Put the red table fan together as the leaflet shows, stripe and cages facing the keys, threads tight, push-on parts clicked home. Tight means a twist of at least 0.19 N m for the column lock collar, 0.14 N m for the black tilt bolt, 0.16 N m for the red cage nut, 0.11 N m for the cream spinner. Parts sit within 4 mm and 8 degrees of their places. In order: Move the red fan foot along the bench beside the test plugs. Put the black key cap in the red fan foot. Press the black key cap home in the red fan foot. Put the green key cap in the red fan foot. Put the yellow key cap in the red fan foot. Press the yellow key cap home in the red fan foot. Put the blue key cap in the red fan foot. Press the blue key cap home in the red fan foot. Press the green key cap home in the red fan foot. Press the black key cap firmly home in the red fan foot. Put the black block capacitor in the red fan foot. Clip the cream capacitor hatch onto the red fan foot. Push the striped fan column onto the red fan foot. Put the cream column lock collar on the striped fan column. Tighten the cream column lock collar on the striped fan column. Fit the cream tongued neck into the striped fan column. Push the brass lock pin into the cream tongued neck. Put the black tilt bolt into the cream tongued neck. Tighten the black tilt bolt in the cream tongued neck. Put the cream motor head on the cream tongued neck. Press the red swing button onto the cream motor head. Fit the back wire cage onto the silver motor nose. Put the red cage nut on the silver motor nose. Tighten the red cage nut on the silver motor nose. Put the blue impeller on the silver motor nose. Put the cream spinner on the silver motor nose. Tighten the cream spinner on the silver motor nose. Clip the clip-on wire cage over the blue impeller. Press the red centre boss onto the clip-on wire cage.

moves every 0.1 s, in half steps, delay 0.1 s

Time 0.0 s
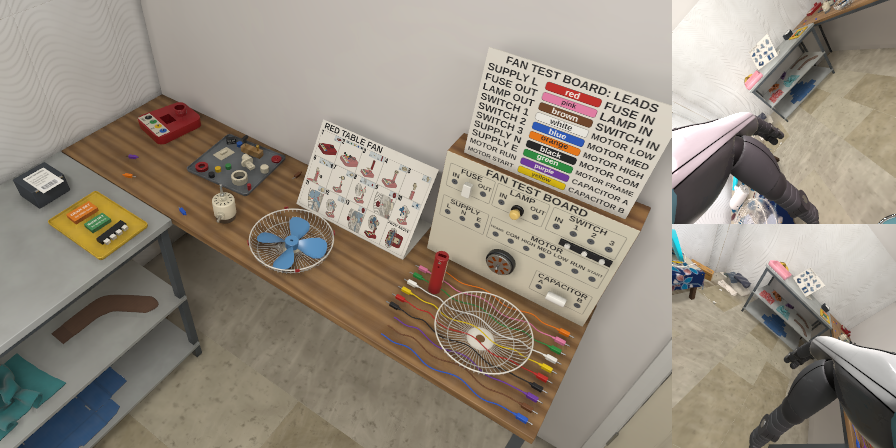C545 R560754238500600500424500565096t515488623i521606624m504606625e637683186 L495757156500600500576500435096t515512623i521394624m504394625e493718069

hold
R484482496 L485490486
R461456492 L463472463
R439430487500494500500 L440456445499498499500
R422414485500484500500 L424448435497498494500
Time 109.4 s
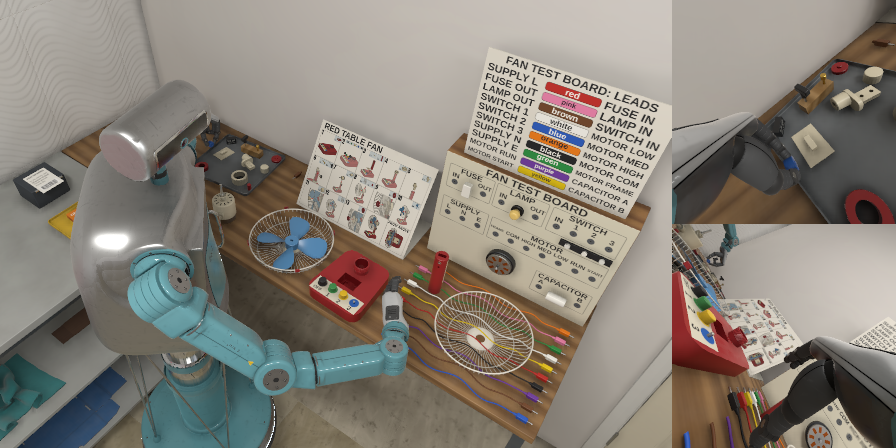C545 R548799469530570564489435576096t515488623i521606624m504606625e472770404 L392806658497595469435475428007t515470624i516439625m506456565e362745588

L505426486502494510500
L509408478502490515500m500499499e472492480
L510392471505484521500e485510484
L513388465508480529500e495510490
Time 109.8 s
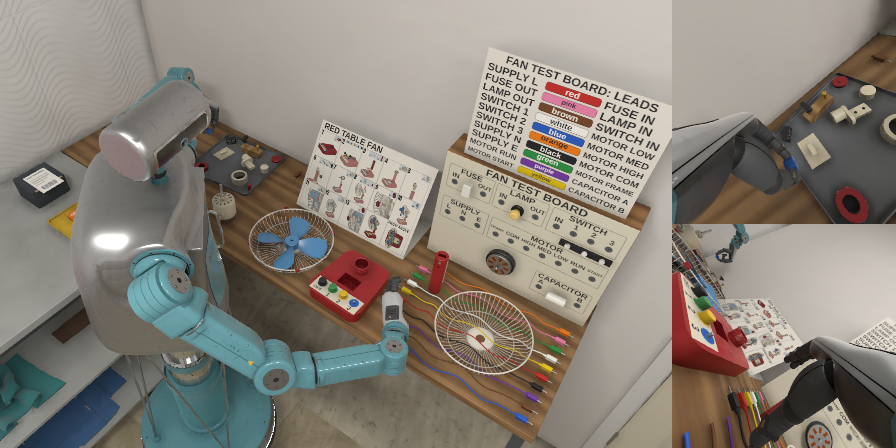C545 R548799470530570564489435576096t515488623i521606624m504606625e472770404 L394787653489595471444470423008t515470624i516439625m506455563e356743585

L517396458512476538500e500494503
L522426452513472545500
L526466448516470550500
L530518449518470554500
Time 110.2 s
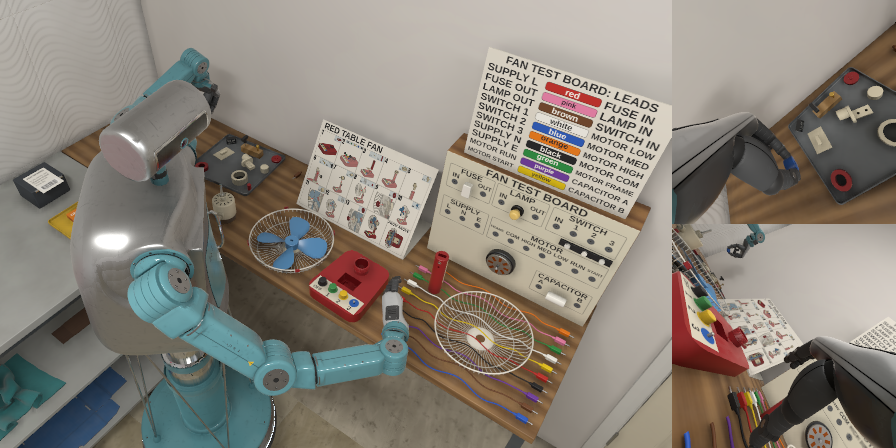C545 R548799469530570564489435576096t515488623i521606624m504606625e472770404 L397771644465591477471466410008t515470624i515439625m506455563e356739586

L532564453519470553500
L530596462518472549500
L526612469516476542500e558484543
L520612475514482535500e571486544
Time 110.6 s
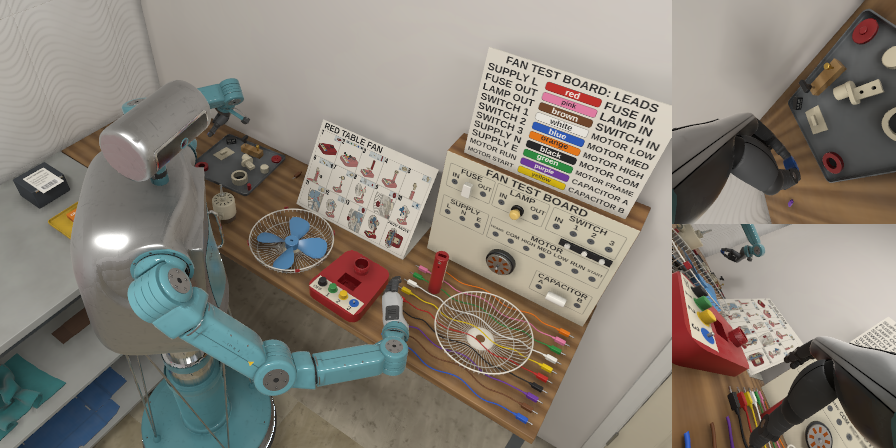C545 R548799469530570564489436576096t515488623i521606624m504606625e472770404 L402789635438575479502474403008t515470624i515439625m506455563e365736594

L515604481513486528500e584482545
L509576490509490519500e574480535
L505548494505494510500e550482522
L504534493503496506500e546478518
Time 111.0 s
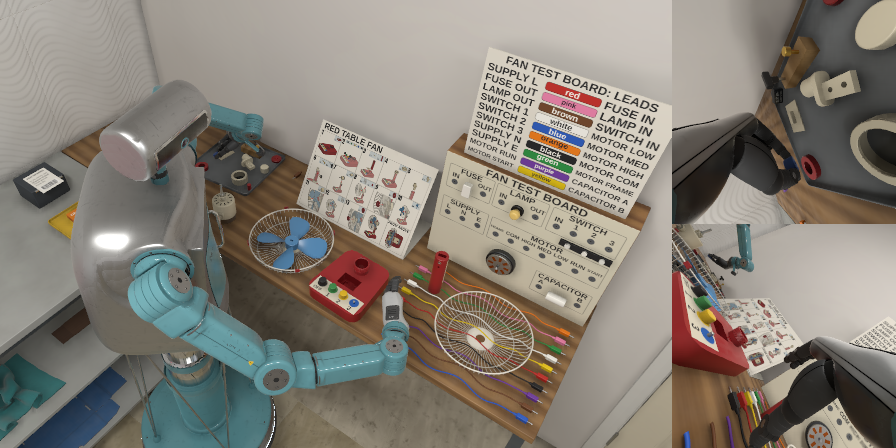C545 R548799470530570564489436576096t515488623i521606624m504606625e472770404 L404805633428566479513483402008t515470624i515439625m506455563e381732602

L504532493503496506500e552474518
L501530499503496506500e540496510
L500534503505494507500e517540494
L501536499505496507500
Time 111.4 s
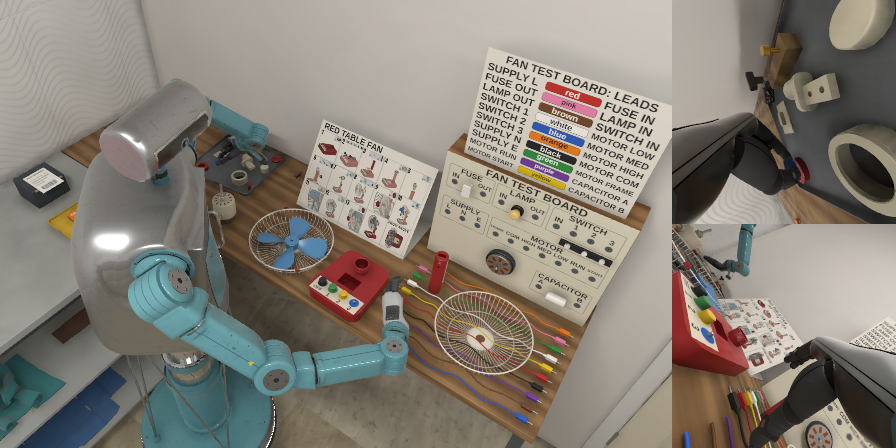C545 R548799469530570564489436576096t515488623i521606624m504606625e472770404 L404812632425563478518487402008t515470624i515439625m506455563e389732603

L504526496503498506500
L503514497
hold
hold
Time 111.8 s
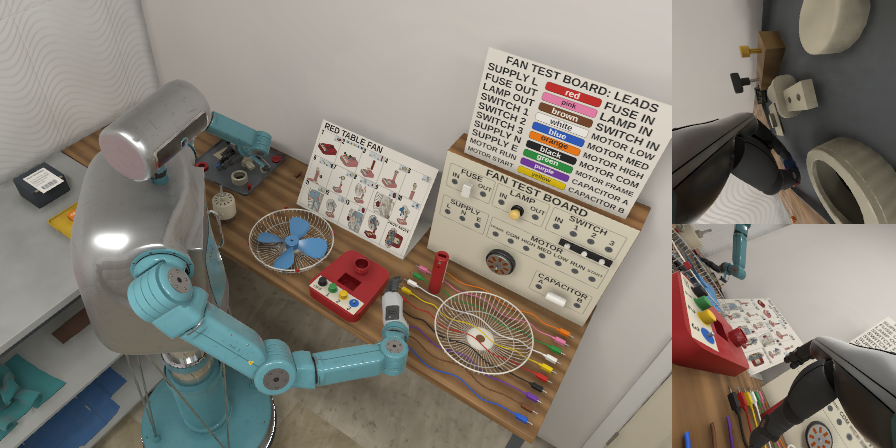C545 R548799469530570564489435576096t515488623i521606624m504606625e472770404 L405815632424561478519489403008t515470624i515439625m506455563e389739601

hold
L500506500
L500512500
L500510500
Lt500492498i501508498
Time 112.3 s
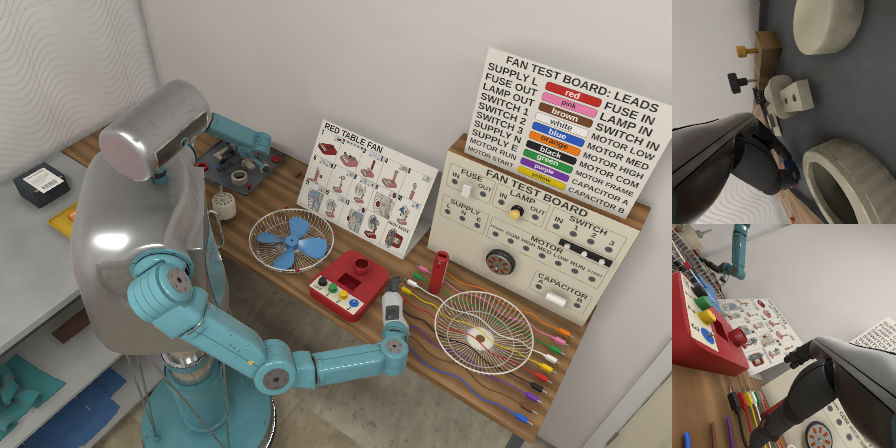C545 R548799469530570564489435576096t515488623i521606624m504606625e472770404 L404817632424561478519489403008t515470624i515439625m506455563e389741601

Lt500497499i500503499
Lt500501500i500499500
Lt500501500i500499500
Lt500502500i500498500
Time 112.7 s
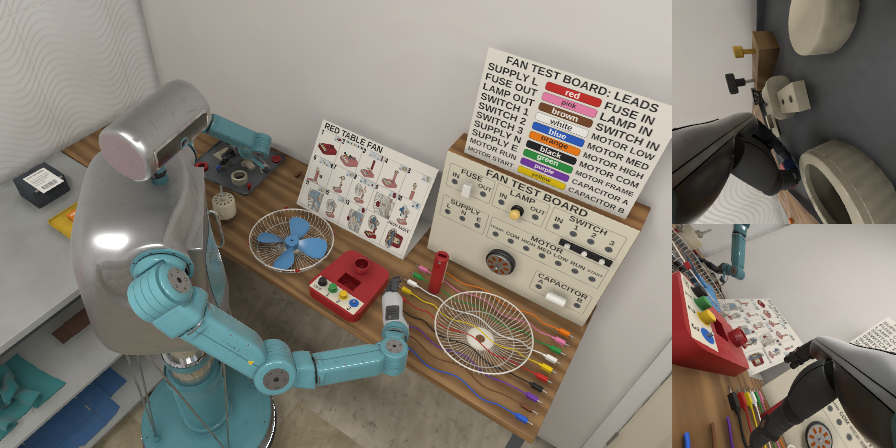C545 R548799469530570564489435576096t515488623i521606624m504606625e472770404 L404817632424561478519489402010t515471624i515437625m506455563e389741601

Lt500502500i500498500
Lt500504500i500496500
Lt500503500i500496500m500500502
Li500496500m500501507
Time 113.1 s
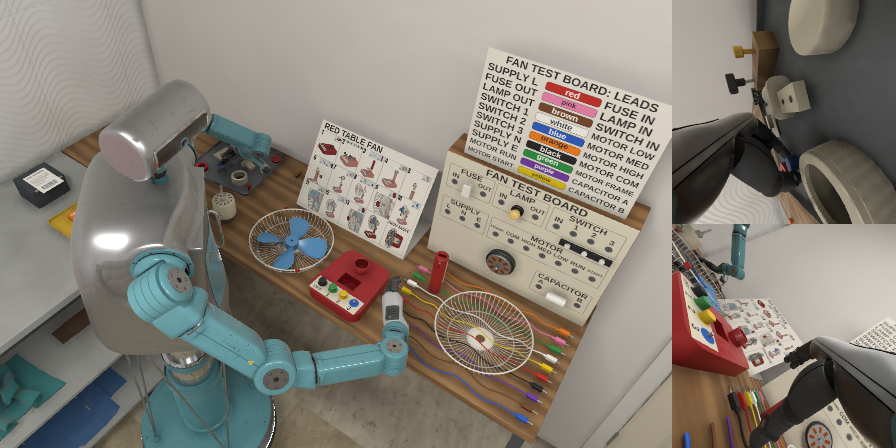C545 R548799469530570564489435576096t515488623i521606624m504606625e472770404 L404817632424561478519489402014t515474624i515434625m506455563e389741601

Lm500502508
Lt500501500m500501507
Lm500500505
Lm500500502
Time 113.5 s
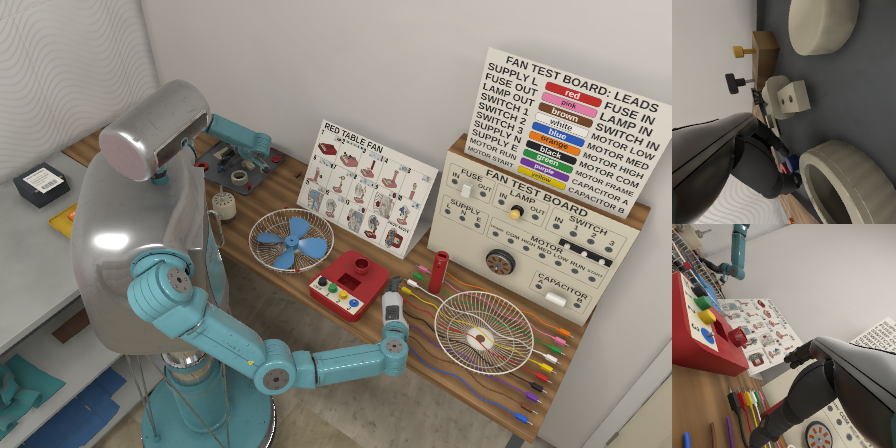C545 R548799469530570564489435576096t515488623i521606624m504606625e472770404 L404817632424561478519489402016t515475624i515430625m506457572e389741601

Lm500499502
hold
L500498500t500503501i500498500
L500478500499502499500
L499458501501504496500
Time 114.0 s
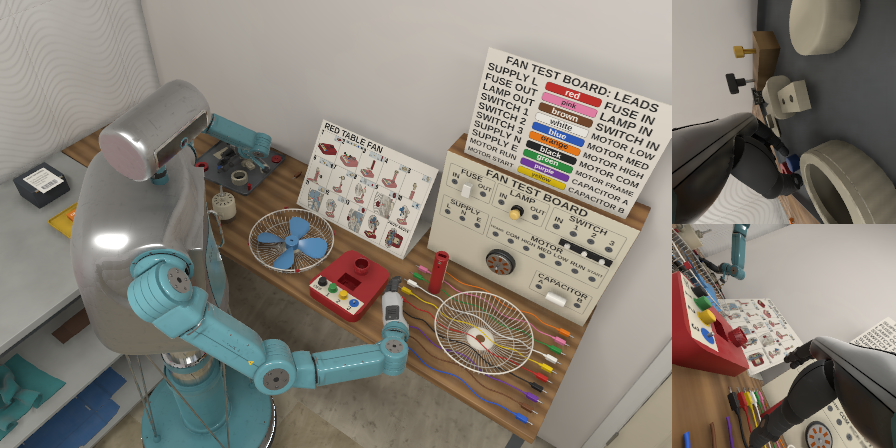C545 R548799470530570564489435576096t515488623i521606624m504606625e472770404 L404815632424561478518488402020t515478625i515429625m506456574e389739601

L499454504502508491500e517392529
L504464498501512490500e558364526
L511472491498514490500e608354515
L509462490498512487500e619356492
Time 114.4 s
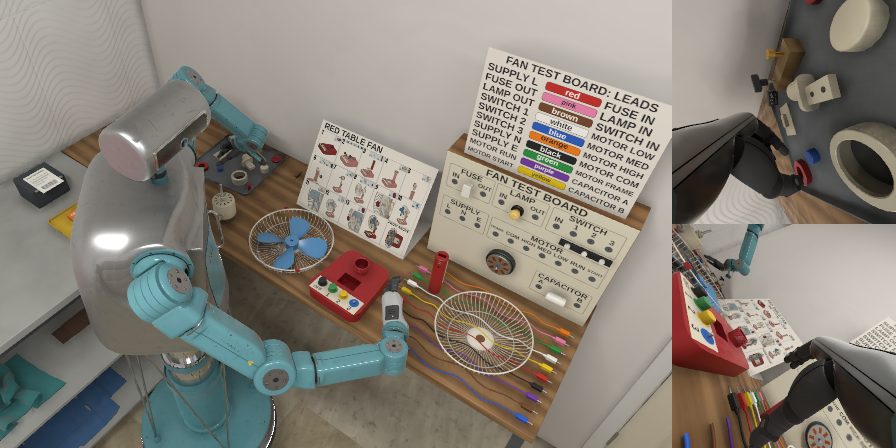C545 R548799470530570564489435576096t515488623i521606624m504606625e472770404 L405807632427566486509488401021t515479625i515428625m506456574e401712606

L507440490498514482500e581360474
L504412493500522473500e531354458
L504392490498530463500
L502390489497534456500
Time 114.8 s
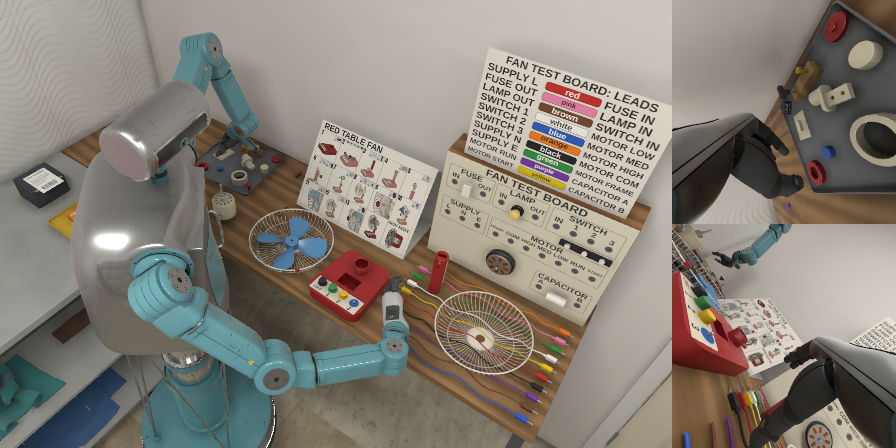C545 R548799470530570564489435576096t515488623i521606624m504606625e472770404 L407791630440580497489488401021t515479625i515428625m506456574e410680597

L497414492495536449500
L488464495494534448500
L482528502491526451500
L478578509491520456500
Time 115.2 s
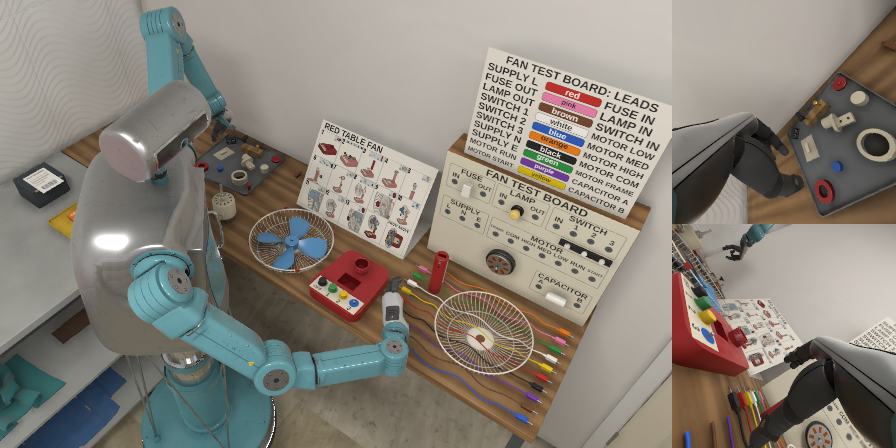C545 R548799469530570565489435575096t515488623i521606624m504606625e472770404 L407783629474596504463493407021t515479625i515428625m506456574e385669589

L478604512494512465500
L481608509496506472500
L488586508496502480500
L492558506497500486500
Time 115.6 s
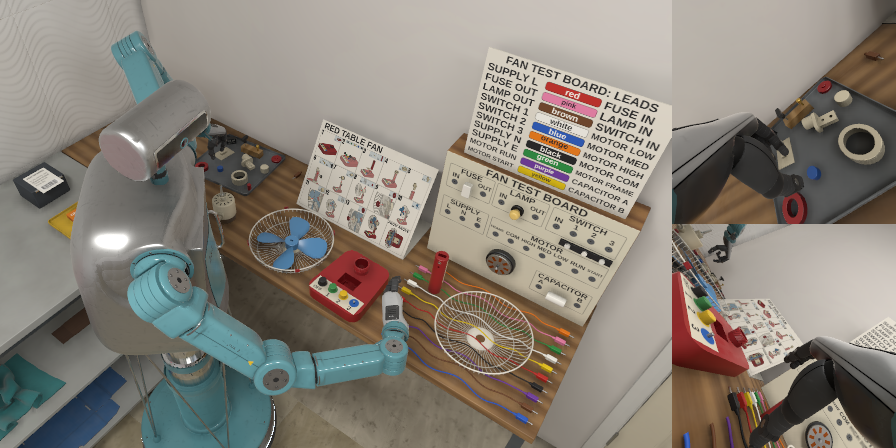C545 R548799470530570564489435576096t515488623i521606624m504606625e472770404 L404804631496600501456499410021t515479625i515428625m506456574e366692593

L494532503500498492500
L497516500501498496500
L499506499
L499502501
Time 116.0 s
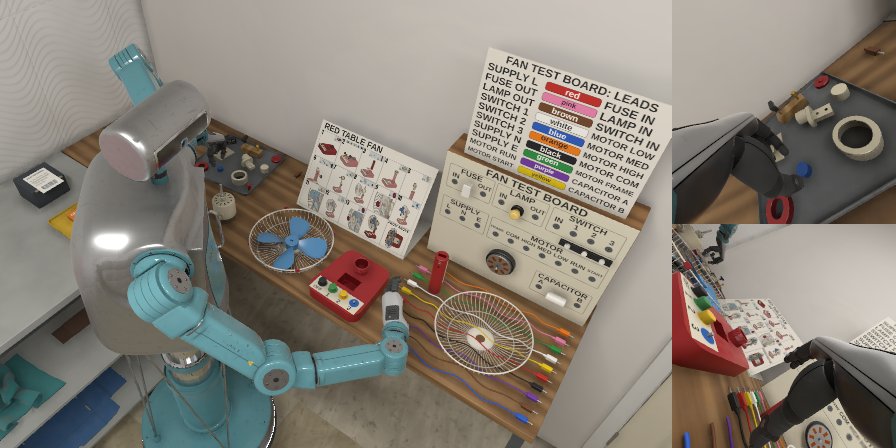C545 R548799469530570564489435576096t515488623i521606624m504606625e472770404 L403809631500600500457500410021t515479625i515428625m506456574e363697594

L499500501500500500500
hold
hold
L503518500
L504534498
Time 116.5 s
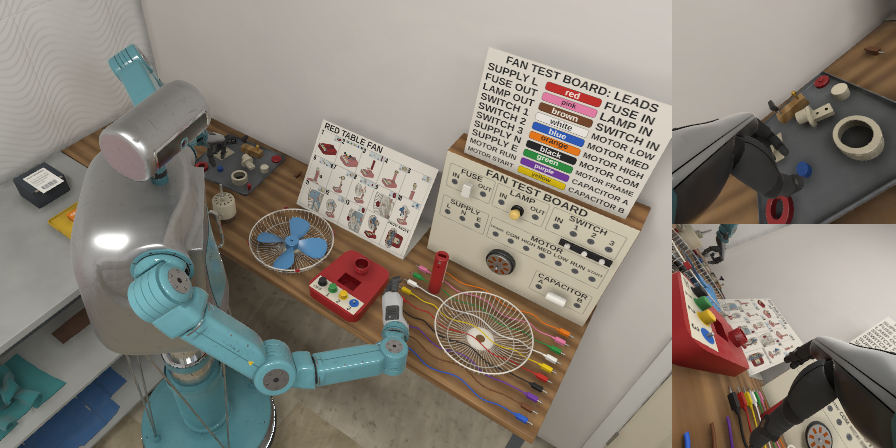C545 R548799469530570564489435576096t515488623i521606624m504606625e472770404 L403809632500600500457500410021t515479625i515428625m506456574e364698594

L506538500
L503532500
L500518500
hold
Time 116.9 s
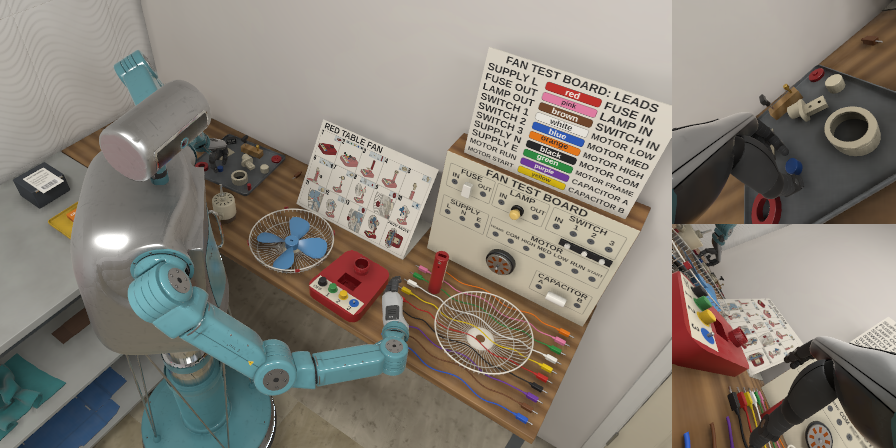C545 R548799470530570564489435576096t515488623i521606624m504606625e472770404 L404817631500600500457500410021t515479625i515428625m506456574e365704596

hold
hold
Lt501493500i500504500
hold
Lt500493500i500504500
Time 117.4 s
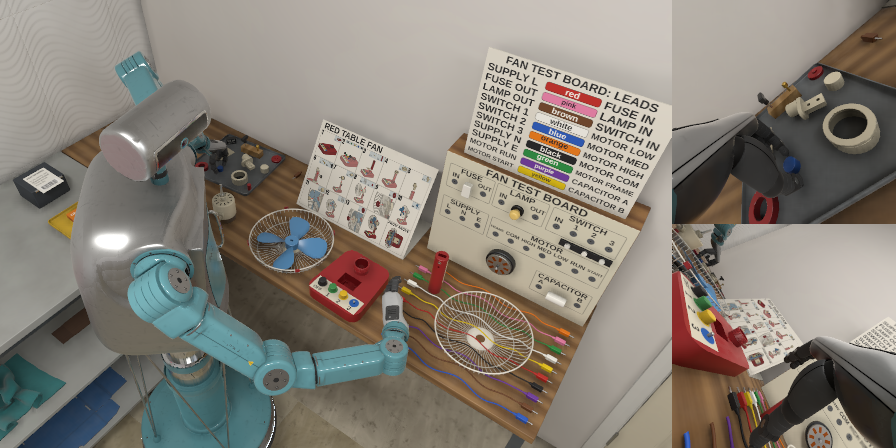C545 R548799469530570564489435576096t515488623i521606624m504606625e472770404 L404817631500600500457500410015t515474625i516431625m506456574e365704596

Lt500494500i500504500
Lt500495500i500504500
Lt500495500i500505500
Lt500498499i500501499
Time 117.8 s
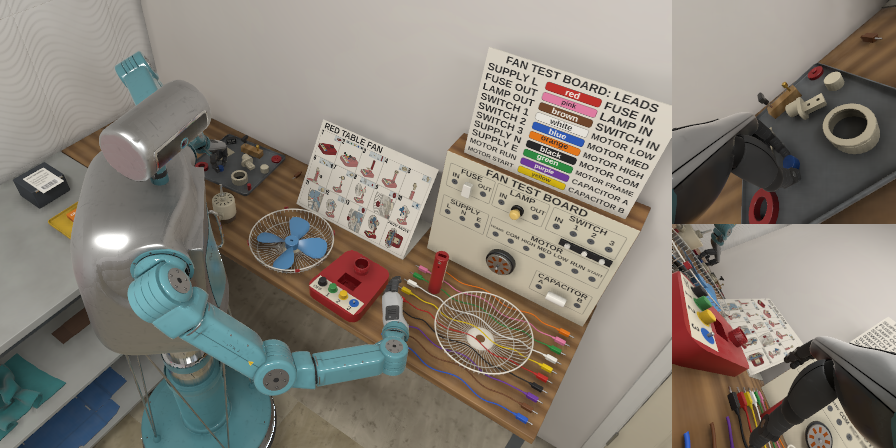C545 R548799469530570564489435576096t515488623i521606624m504606625e472770404 L404817631500600500457500410008t515469625i515434626m506456574e365704596

Lt500494498i500505499m500500499
Lt500490496i501509497m500500497
Lt501488496i502512497
Lt501490497m500500497
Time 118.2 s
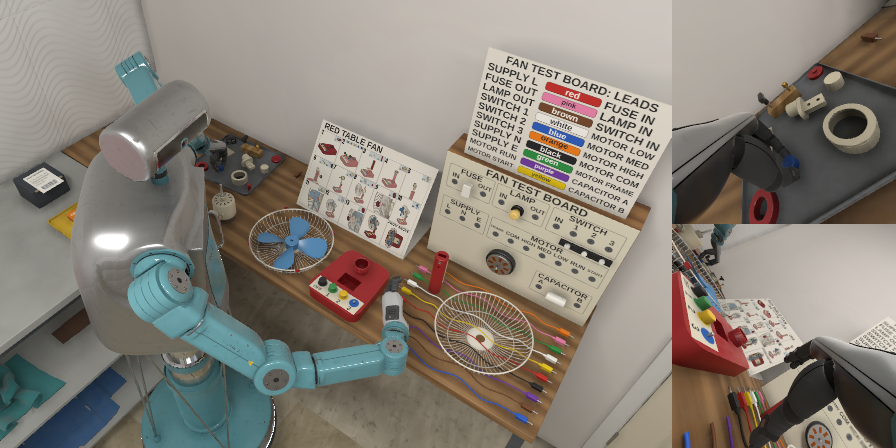C545 R548799469530570564489435576096t515488623i521606624m504606625e472770404 L404817631500600500457500410006t515467624i515435625m506456572e365704596

Lt501489497m500500497
Lm500500497
Li501511497m500500497
hold
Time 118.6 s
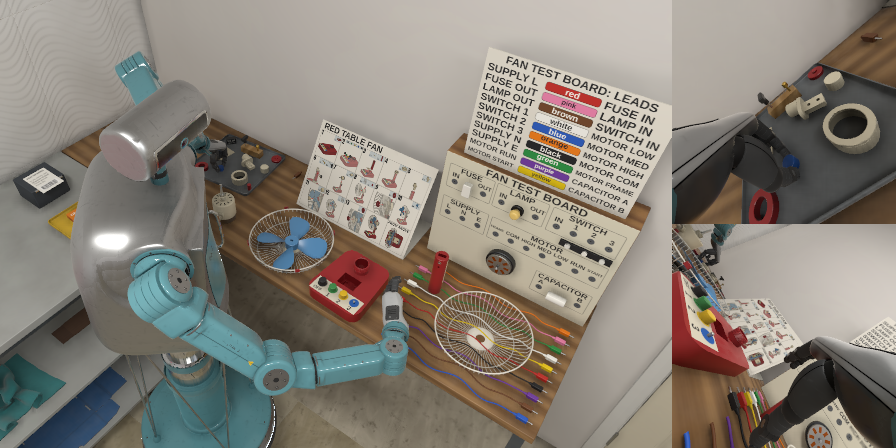C545 R548799469530570564489435576096t515488623i521606624m504606625e472770404 L404817631500600500457500410006t515467624i516435625m507456568e365704596

L500492500m500500497
L500476500
L500466500m500500497
L501466499
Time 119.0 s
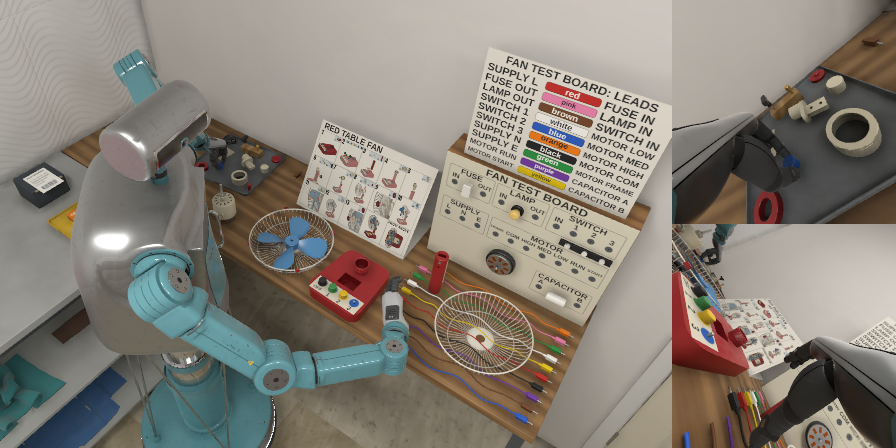C545 R548799469530570564489435576096t515488623i521606624m504606625e472770404 L404813631500600500457500410006t515467624i516435625m507456565e364700595

L500476500m500499498
hold
hold
L500500500
